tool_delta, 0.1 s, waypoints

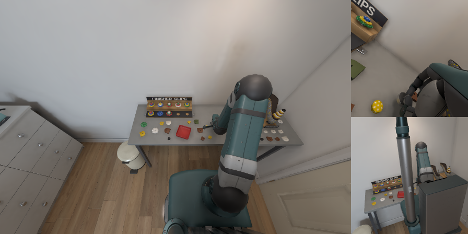R 294 762 532, 7 96 25, 26 -26 93, 0, tips 18 37 106, 19 53 107, 7 44 66. Base. Camera 802, 0 79 61, 100 0 0

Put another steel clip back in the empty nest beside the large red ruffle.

R588524476500505481501t501504499i500498499m500499502 B500500500
